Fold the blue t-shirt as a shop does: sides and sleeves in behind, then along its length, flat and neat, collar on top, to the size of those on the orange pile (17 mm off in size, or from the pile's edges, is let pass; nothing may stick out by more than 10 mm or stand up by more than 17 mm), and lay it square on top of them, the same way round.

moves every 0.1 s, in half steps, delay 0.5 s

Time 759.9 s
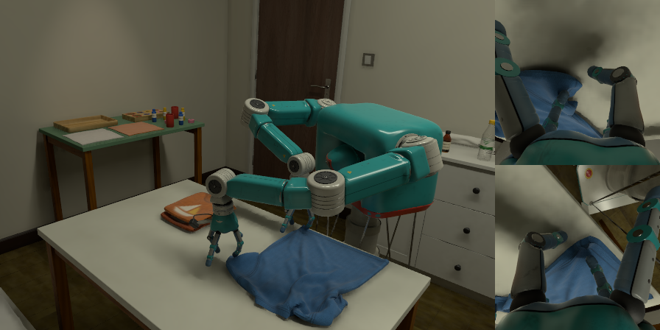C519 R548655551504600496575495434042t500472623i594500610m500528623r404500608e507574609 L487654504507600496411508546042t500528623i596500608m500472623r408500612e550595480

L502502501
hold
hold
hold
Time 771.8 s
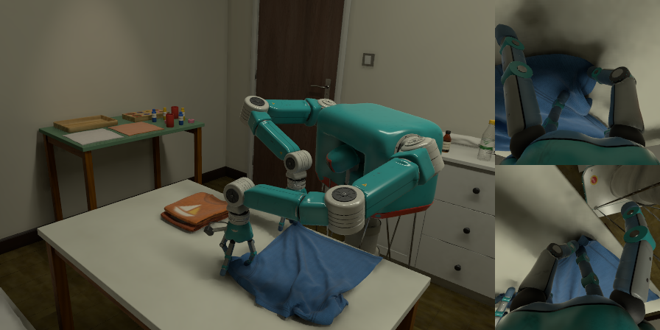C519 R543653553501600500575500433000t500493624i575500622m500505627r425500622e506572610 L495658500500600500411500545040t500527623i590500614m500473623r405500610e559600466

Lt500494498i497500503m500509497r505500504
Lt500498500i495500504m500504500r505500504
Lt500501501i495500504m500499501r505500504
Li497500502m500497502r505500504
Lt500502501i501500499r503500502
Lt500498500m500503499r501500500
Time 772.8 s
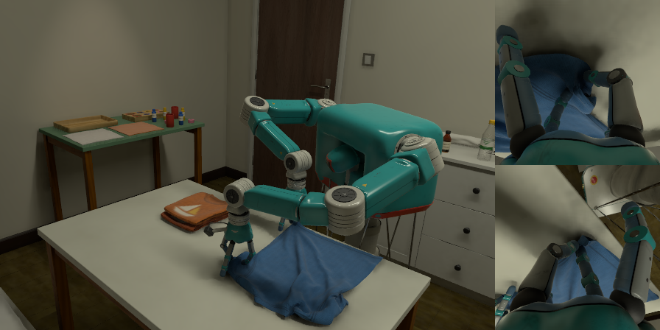C519 R543653553501600500575500434000t500493624i575500622m500505627r425500622e506572610 L495659501500600500411500545026t500520621i588500615m500481621r411500614e559600466

L502500501t500493498i494500503m500509496r505500503
L502502501i495500503r505500503
L502504501t500492497i495500503m500510495r505500503
Lt500490496i495500502m500512494r505500503
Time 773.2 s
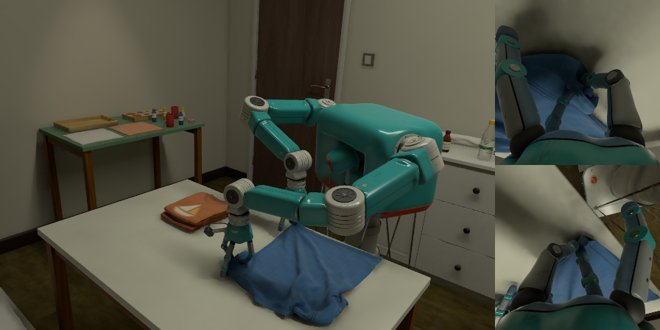C519 R543653553501600500575500433000t500493624i575500622m500505627r425500622e506572610 L495659500500600500411500545010t500513618i588500615m500490617r414500616e559600466

Lt500489495i497500501m500513493
Lt500489495i498500501m500514493
L504504499t500489494i498500501
Lt500488494m500515492
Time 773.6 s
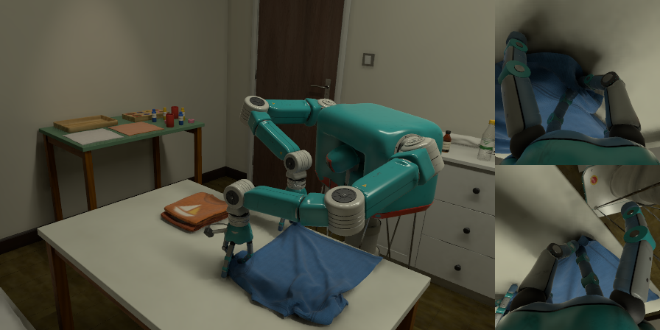C519 R543653553501600500575500433000t500493624i575500622m500505627r425500622e506572610 L495659501500600500411500545002t500510618i581500619m500495616r419500619e559600466

L502504501m500516491r501500500
Lt500488493
hold
L502504501t500488492m500517489
hold
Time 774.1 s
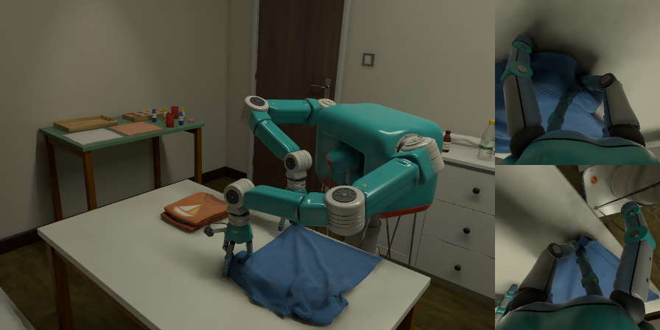C519 R543653553501600500575500433000t500493624i575500622m500505627r425500622e506572610 L495659501499600500411500545001t500509620i577500621m500494618r423500622e560600466

L502502501
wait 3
L502504501
hold
hold
L502502501
hold
hold
L502500501
L502498501
L500494500
R502496501499502502500 L498488501500502500500
L497484503
L497482503
L495482503500502500500
L493484504
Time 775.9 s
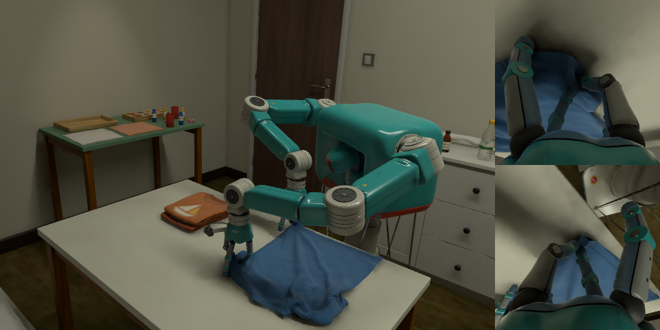C519 R543653553501600500575500433000t500493624i575500622m500505627r425500622e506572610 L495659500500600500411500545001t500508620i575500622m500494619r425500622e559600466

R499498502 L492488506502504501500
L492490506501504502500
R499498502 L490490506501504504500
R498498501 L490490506500504506500t500487492
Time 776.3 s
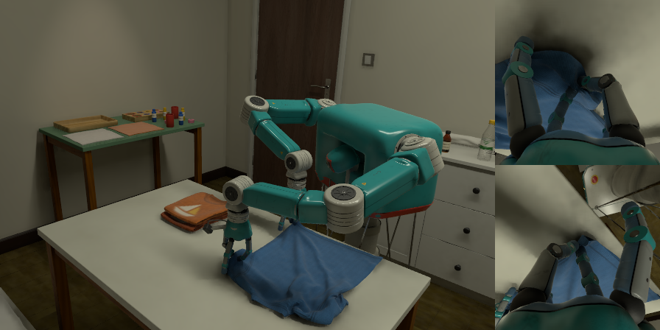C519 R543653553500600500574500433000t500493624i575500622m500505627r425500622e506571610 L495656501500600500411500546001t500509621i575500622m500494619r425500622e559599466

R495498503 L488490507500504506500
R495498503 L485492508501504504500
R495498505 L485492510501504504500
R495498505 L485492508498506506500
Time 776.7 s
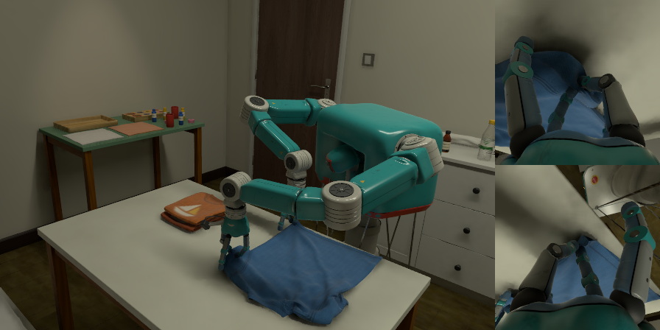C519 R543653553500600500574500433000t500493624i575500622m500505627r425500622e506571610 L493654502499600500412499548001t500509621i575500622m500494619r425500622e557598468

R495498505 L485494508498506506500
R495498505 L485496510501504504500
R493498504 L485494510501504504500
R493498504 L485494510500504506500
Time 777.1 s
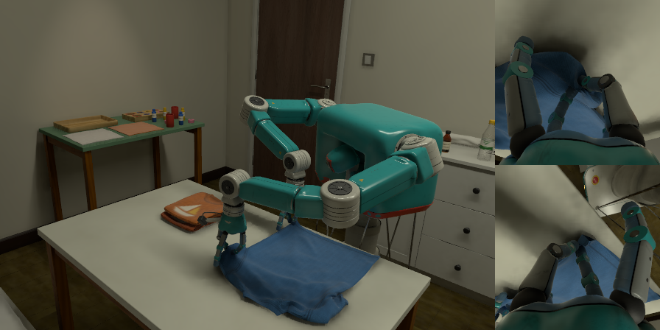C519 R542653553500600500574500433000t500493624i575500622m500505627r425500622e506571611 L490653503496600501414496551001t500509621i575500622m500494619r425500622e556597469

R495498505 L487494511500504506500
R494498507 L487496509500504506500
R492498506 L485496508500504506500
R492498506 L485496510498504506500
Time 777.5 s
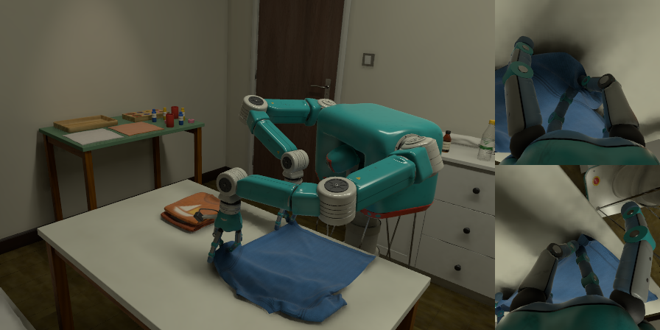C519 R540653554500600500574500433000t500493624i575500622m500505627r425500622e505571613 L486652505492600501416493554001t500509621i575500622m500494619r425500622e555596471

R492498506e498492506 L487494511498504506500
R492496508 L487496511500504506500
R492496508 L485496508500504506500
R492498508 L485496510500504506500
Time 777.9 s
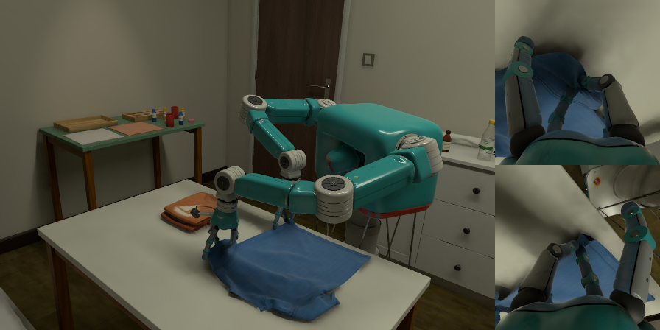C519 R538653555500600500574500433000t500493624i575500622m500505627r425500622e505571614 L483651507488599502418489557001t500509621i575500622m500494619r425500622e554596473

R492498508 L484496512500504506500
R492498508 L485496510500504506500
R490498507 L485494508498504506500
R489496509 L485496510498504506500
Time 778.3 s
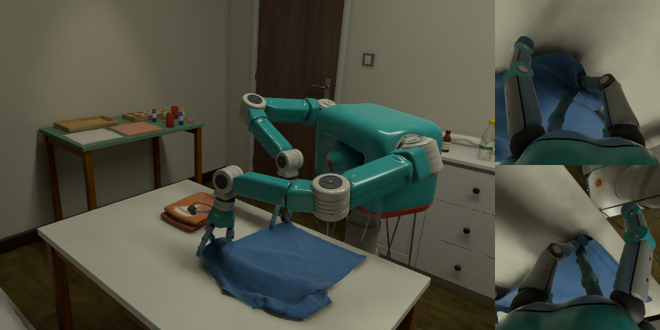C519 R536653557500600500574500433000t500493624i575500622m500505627r425500622e504570616 L479651510483599502421486559001t500509621i575500622m500494619r425500622e552596476

R489496509 L486496513500504506500
R489498509 L487496511500504506500
R489498509 L485496508500504506500
R489498509 L487498509499504504500
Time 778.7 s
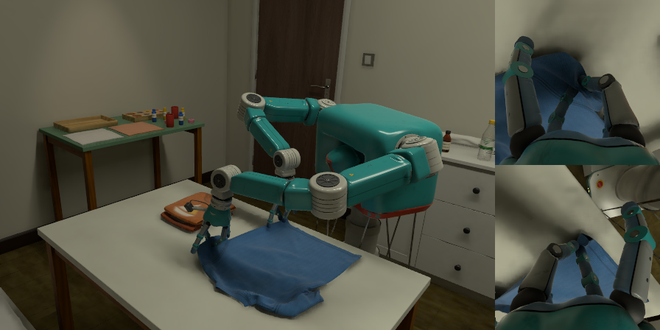C519 R534653558500600500574500433000t500493624i575500622m500505627r425500622e503570618 L475651512479598503423482562001t500509621i575500622m500494619r425500622e551596478

R490498507 L489498509499504504500
R492496506 L490496507501502504500
R495496505 L493496504501502504500
R497498503 L496496505
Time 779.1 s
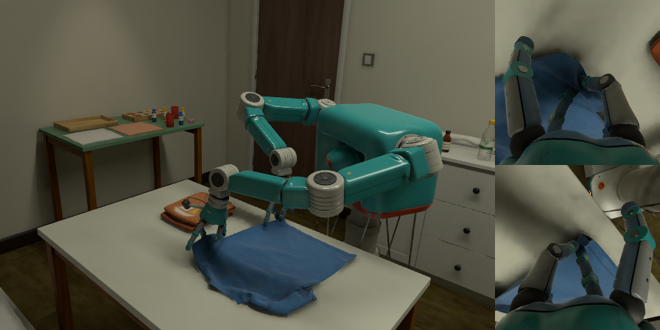C519 R531653560500600500574500433000t500494624i575500622m500505627r425500622e503570621 L472651514476597503426479564001t500509621i575500622m500494619r425500622e550596481

hold
hold
L500496500
hold
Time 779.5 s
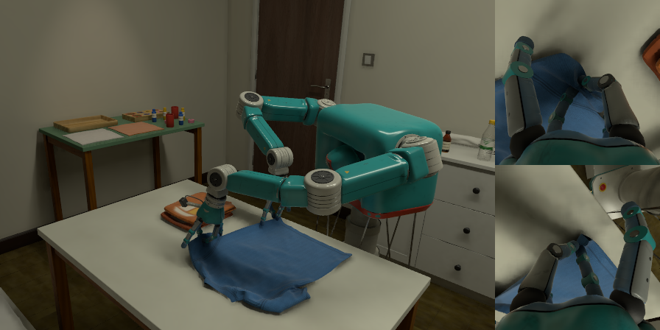C519 R528653562500600500574500433000t500494624i575500622m500505627r425500622e502570624 L468651516472596504428477566001t500509621i575500622m500495619r425500622e549596483

hold
hold
hold
hold
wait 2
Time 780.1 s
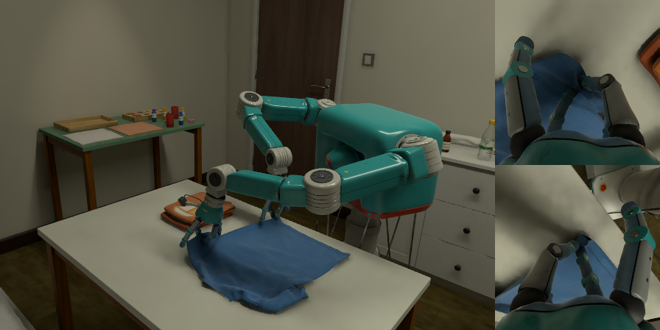C519 R528653562500600500574500433000t500494624i575500622m500505627r425500622e502570624 L467651517471596504429476566001t500509621i575500622m500495619r425500622e549596484

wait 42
Re495522509
Re494544515
Re495556517
Re498556514
R506500500e500550508 L504500499
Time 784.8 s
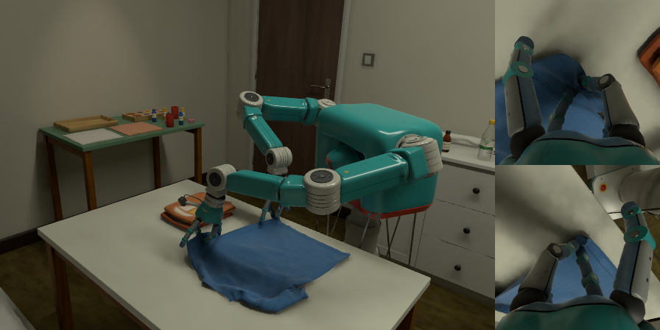C519 R528653562500600500574500433000t500494624i575500622m500505627r425500622e502570624 L467651516471596504429476566001t500509621i575500622m500495619r425500622e549596484

R505498497499500502500e501532502 L503496497
R505494497501500502500e501514496 L505490497
R507492498 L507488496501502498500
R508494494501500502500 L508488492
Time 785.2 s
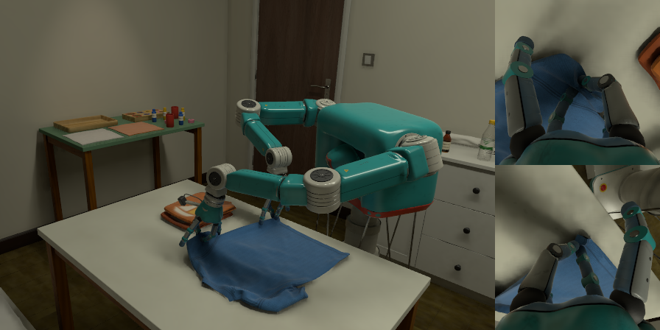C519 R527653562500600500574500433000t500494624i575500622m500505627r425500622e501577627 L467650517471596504429476566001t500509621i575500622m500495619r425500622e549595484

R508494492501500502500 L509486490501502498500
R510492493 L511486489501502496500
R510492493501502502500 L513486489501502496500
R511492491503502503500 L514486487501502496500
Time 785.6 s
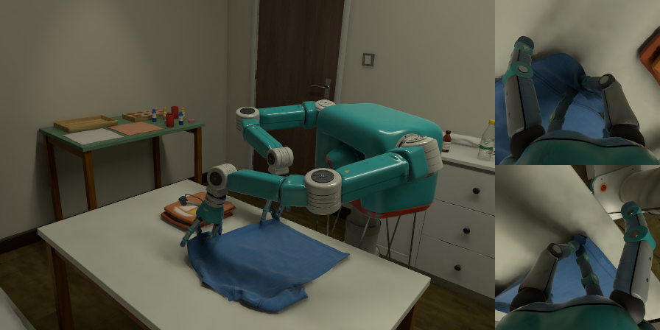C519 R528652562499600500574501433000t500494624i575500622m500505627r425500622e501585628 L468650516471596504429476567001t500509621i575500622m500495619r425500622e549595483

R511494489 L514488485501502496500
R511494489501500502500 L514490485503502497500
R511494491503500503500 L516490486503502497500
R511494491503502503500 L517490484501504498500
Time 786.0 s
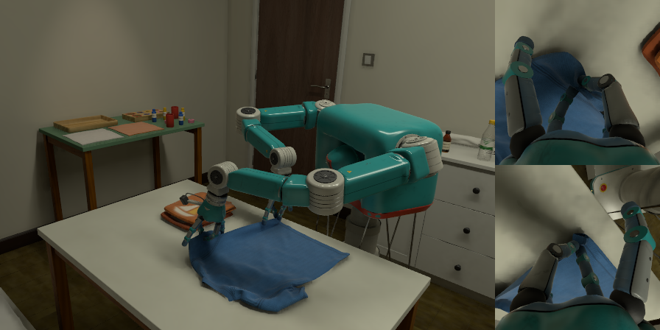C519 R530651560498600501574502433000t500494624i575500622m500505627r425500622e501584625 L470648514474596505430477568001t500509621i575500622m500495619r425500622e550594481

R511494489503502503500 L517492482501504498500
R511494489503500505500 L519494484503502497500
R511494489503500505500 L519492483503502497500
R513496489503502503500 L520492481502502499500
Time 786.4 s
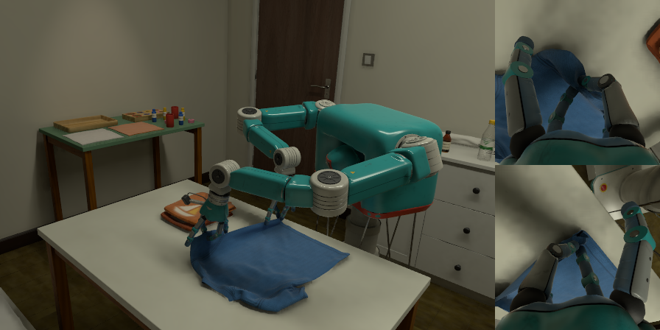C519 R532651558496600503573505432000t500494624i575500622m500505627r425500622e502584621 L473646511476597507430478568001t500509621i575500622m500495619r425500622e551594477

R513496489503502503500 L520492481502502499500
R512496487503500505500 L520494481503502497500
R511496489503502505500 L520496481503502497500
R513498489505502505500 L519498483502502499500
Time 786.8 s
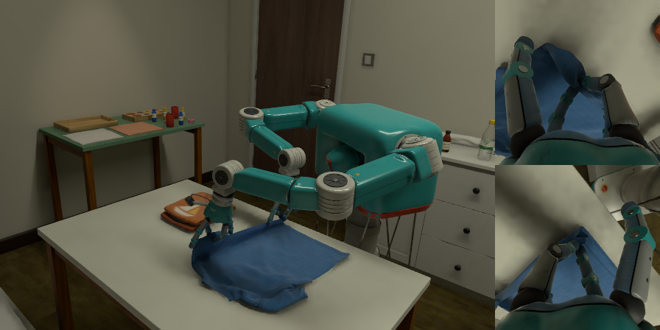C519 R534650555493600506573509432000t500494624i575500622m500505627r425500622e504583616 L477645507479597509431479569001t500509621i575500622m500495619r425500622e554593472

R511498489 L519498483502502501500
R511498489503500503500 L519500483504502501500
R511500489505502505500 L517502482504500501500
R511500489505502505500 L517504484504500501500
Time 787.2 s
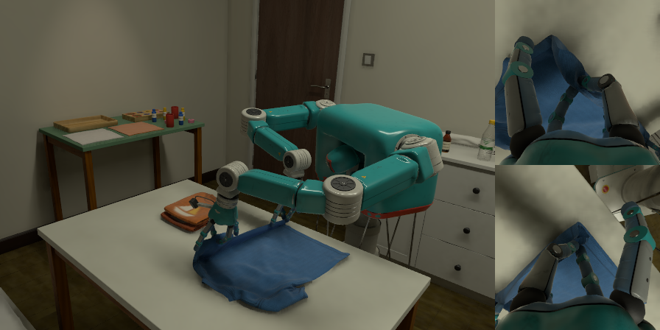C519 R537649552491599508572513431000t500494624i575500622m500505627r425500622e506582611 L481644502480597511432478570001t500509621i575500622m500495619r425500622e557593467

R513500489505500505500 L519506484504500501500
R511502489505500505500 L519506484504500501500
R511502489503502505500 L517508484504500501500
R511502491503502505500 L515508483504500501500
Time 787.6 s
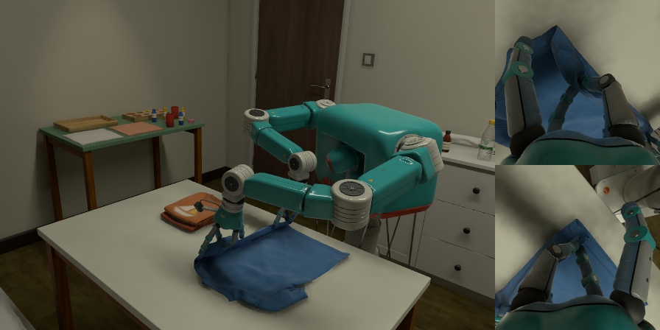C519 R539650550488599512571517431000t500494624i575500622m500505627r425500622e508582606 L485644498480597514433476570001t500509621i575500622m500495619r425500622e561594462

R511502491505500504500 L516506486504502501500
R511502491505500504500 L516508486504502501500
R511502491505502505500 L514508487504500501500
R511502491503502505500 L514510487504500501500
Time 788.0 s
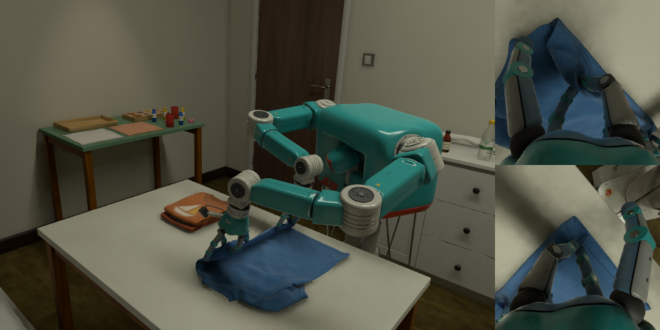C519 R541650548484597516569522431000t500494624i575500622m500505627r425500622e511582600 L488646495480596517433474570001t500509621i575500622m500495619r425500622e565596457

R511502491503500505500 L514510487503500503500
R511504491505500505500 L513510489503500503500
R508504492 L511510489503500503500
R506504493503502503500 L509508490504500501500
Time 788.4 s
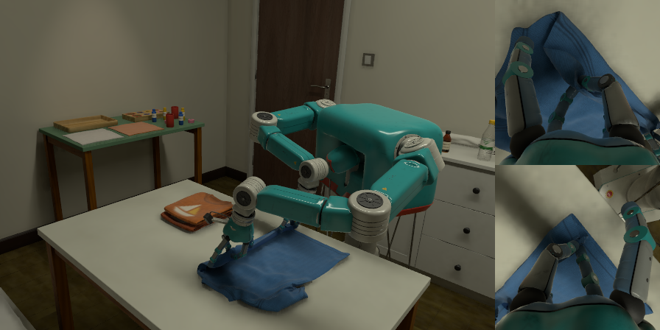C519 R543651545481596519568527432000t500494624i575500622m500505627r425500622e514583596 L491649491479596520434471569001t500509621i575500622m500495619r425500622e569598454

R505502495503502503500 L508508492504500501500
R507502496503500503500e508512494 L508506494
R505502497501500502500e505520497 L505502495
R504500499e502516501 L502500499
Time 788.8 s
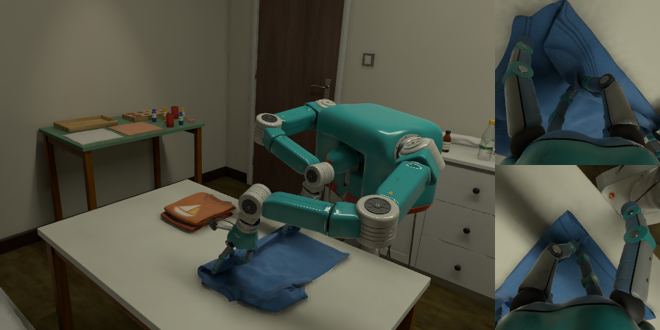C519 R545653543478595522567531432000t500494624i575500622m500505627r425500622e518583591 L494652489477595522434468568001t500509621i575500622m500495619r425500622e573599451

Re502510499 L502500499
hold
L502498501
hold
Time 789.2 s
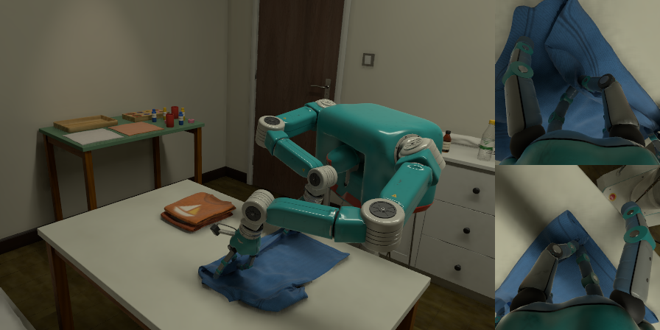C519 R546654542476594524566534432000t500494624i575500622m500504627r425500622e520585589 L495653487477594524434466568001t500509621i575500622m500495619r425500622e576601449

hold
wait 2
R502498501497500497500t500522485i501500500m500463473r499500500 L502498501499500498500
R502500499493500494500t500515489i505500498m500473482r494500497 L502498499495500495500t500491495i506500497m500510494r495500498
R504500499492500492500t500500496i512500494m500494493r486500492 L505498497491500493500t500501500i513500493m500498501r486500492
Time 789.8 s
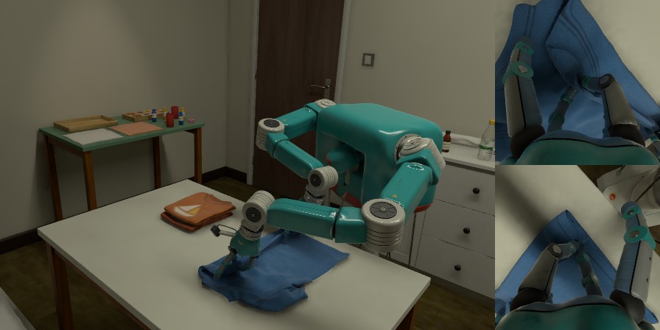C519 R547654542476594524565534432000t500494624i575500622m500505627r425500622e521587589 L495654487477594524434466568001t500509621i575500622m500495619r425500622e576601449

R505500497492500492500t500490499i516500491m500511496r485500491 L505500497491500493500t500508502i516500490m500489504r484500490
R505500495492500492500t500488500m500515496r487500492 L505500497492502492500t500509502i514500490m500487504r484500489
R507500496492500492500t500488501i511500492m500517496r490500493 L505500495492500492500t500508502i511500492m500488504r490500493
R507498496492500492500t500495501m500510500r494500495 L507498496492500492500t500503501m500494502r494500495
R508500494490500493500t500499500i504500496m500503500 L510498494492500492500m500498501
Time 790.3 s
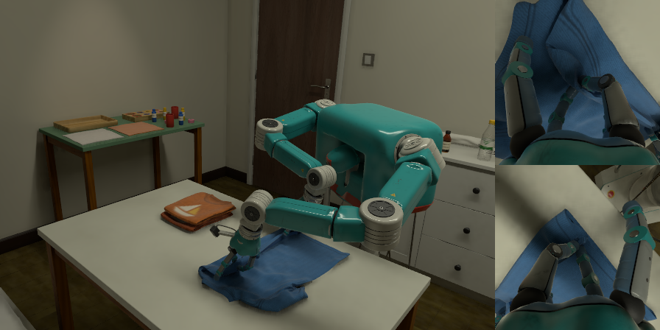C519 R547654542479595521566530431000t500494624i577500621m500505627r422500621e520588590 L496654487479595522433470568002t500509621i577500621m500494619r422500621e575601450

R508500494490500493500t500501500m500499501 L513500491490500491500t500499500
R510500494492500492500r499500499 L513500489491500493500
R510498493i503500497r499500499 L516498488495500496500
R511498491i503500497 L519498484
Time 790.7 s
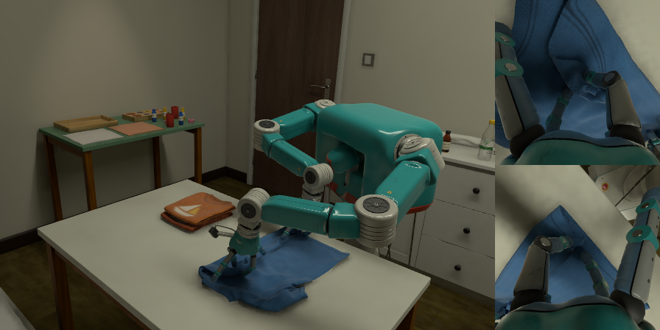C519 R548655541485598516568521430022t500481623i593500611m500517622r407500611e518589593 L497655485485598516432478570022t500518623i594500610m500483623r405500610e573599451

R511498491 L519498483
R511498491 L519498483
R511496491 L521498483
R511496489 L521496483
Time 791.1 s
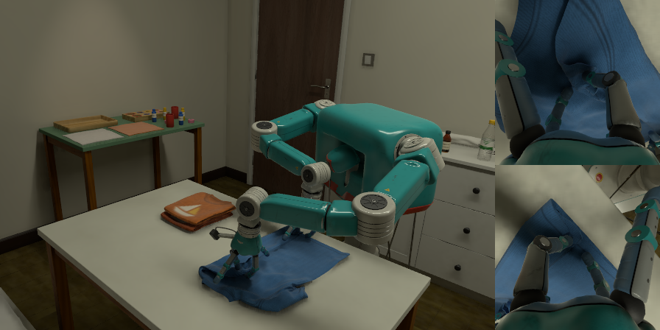C519 R550655539491599509569513429023t500482623i593500611m500518623r404500609e516591596 L499655483491599510431487571023t500518624i596500609m500482624r404500608e572598452

R511498489 L519496483
R511498491 L519498483
R511498491 L522498481
R511496491 L519496483
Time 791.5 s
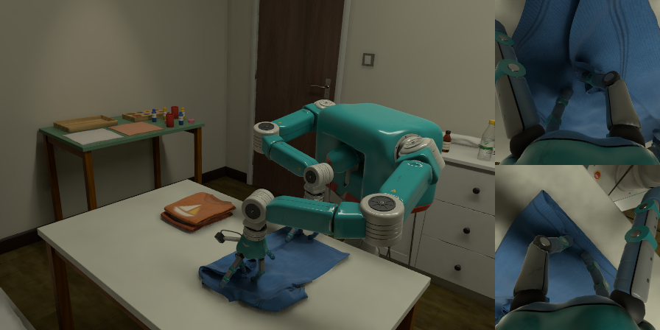C519 R552655537491599509569513429022t500482623i593500612m500518623r404500608e518591594 L503656479491599509431487571023t500518624i596500609m500482624r404500608e576597449

R508492492498500499500 L519492484
R505488495 L516486486499500498500
R505480497497500497500 L516478488497500495500
R507474496495500496500 L513470489495500495500
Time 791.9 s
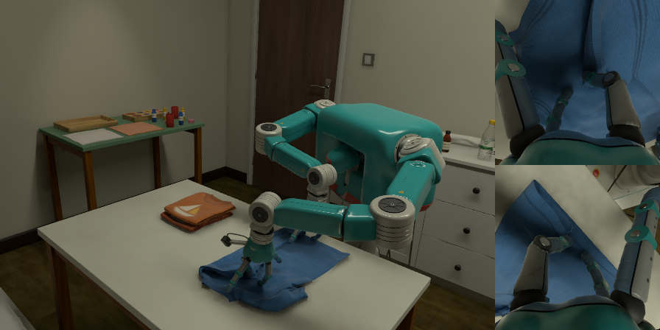C519 R554655535491599509569513429022t500482623i593500612m500518623r404500608e520591591 L507656476491599509431487571023t500518624i596500609m500482624r404500608e580597446

R505468495495500495500 L514464487495500495500
R505464497493500494500 L514458487495500495500
R505462497493500494500 L513458491493500494500
R505462497495500495500 L510458493493500494500
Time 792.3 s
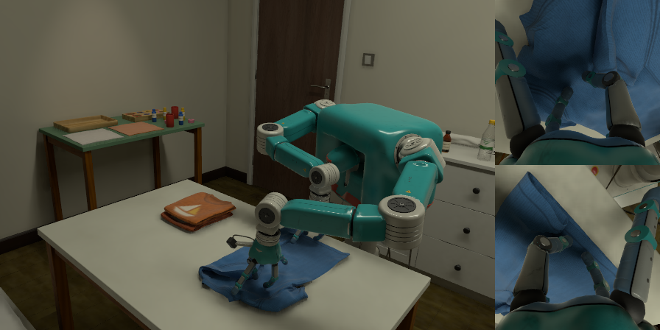C519 R556654533492599508569512428022t500482623i593500612m500518623r404500608e521591590 L511654472492599508431488571023t500518624i596500609m500482624r404500608e584595443

R505466497495500495500 L510462493495500495500
R504474499495500496500 L508470494495500496500
R502486501 L505482497
hold
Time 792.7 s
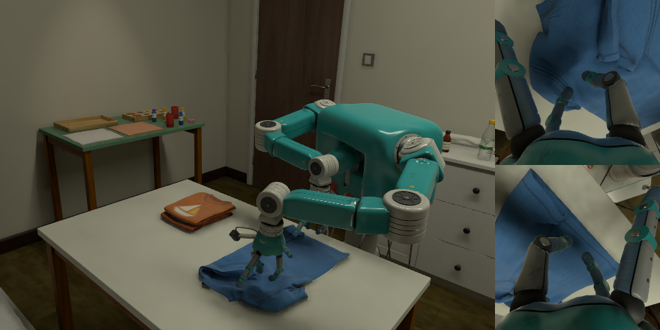C519 R556647532496600504569505428022t500482623i593500612m500518623r404500608e519589591 L514646469496600505431494572023t500518624i596500609m500482624r404500608e585591442

hold
hold
R502496501 L499498502
hold
